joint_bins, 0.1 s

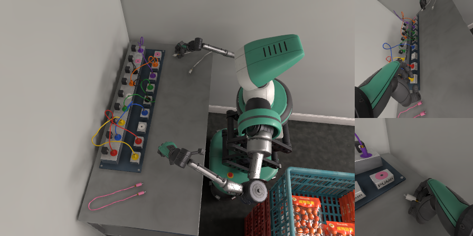R joints 4 41 18 119 19 -80 79, 509 -455 7, 43 19 -88, 41 -91 0, 1, tips 18 36 106, 18 59 108, 7 44 68, -10 40 61, -21 39 55. L joints 44 83 -10 107 108 -78 -48, 479 355 190, 23 10 -97, -42 91 -1, 11, tips 18 -28 106, 17 -66 108, 6 -44 74, -10 -40 66, -21 -39 60. Torso joints 191. Base. Camera 368 874 1412, 6 -51 -86, -100 -8 -2

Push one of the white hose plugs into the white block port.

130 129 128 129 129 126 128 0 128 127 129 128 128 128 128 128 128 128 128 127 128 129 127 128 128 128 128 128 128 128 31 128 128 128 128 128 128 128 128 128 128 128 128 128 128 128 128 128 128 128
